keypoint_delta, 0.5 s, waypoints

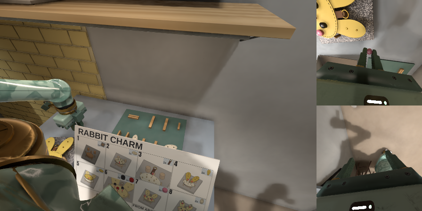R 486 521 -124, 13 98 16, -14 18 -97, 91. L -340 502 410, 1 100 0, 32 0 95, 15. Base. Head 40 41. Camera 604, 0 66 75, 100 0 0

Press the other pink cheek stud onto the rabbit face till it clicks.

R500500500 L398498410482500487515499515 E499500
